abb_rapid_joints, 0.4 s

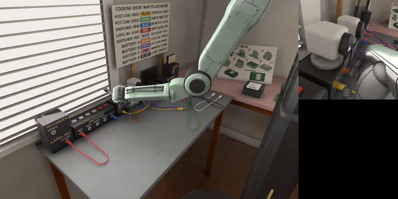R joints -18 16 63 -49 -78 130, 640 -1 49, 43 -11 -90, -7 -99 9, 14, tips 21 33 129, 23 78 131, 8 54 83, -14 50 74. Torso joints 805. Base. Camera 24 727 635, 46 -75 -48, -85 -53 1
MoveAbsJ [-17.8,16.0,62.7,-49.3,-78.2,130.0], vmax, fine, tool0;
g_MoveTo 13.6;
Set_thumb [21.3,33.3,128.9];
Set_index [23.5,78.0,131.0];
Set_middle [8.0,53.9,82.7];
Set_ring [-13.8,50.0,74.5];
Set_torso [805.2];
Set_base [0.0,0.0,0.0];

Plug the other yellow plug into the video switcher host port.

MoveAbsJ [-12.4,3.3,83.7,-42.1,-65.3,103.1], vmax, fine, tool0;
g_MoveTo 10.3;
Set_thumb [21.9,35.3,128.9];
Set_index [23.2,77.8,130.8];
Set_middle [8.0,52.8,88.3];
Set_ring [-13.8,48.9,79.4];
Set_base [-0.2,0.0,0.0];
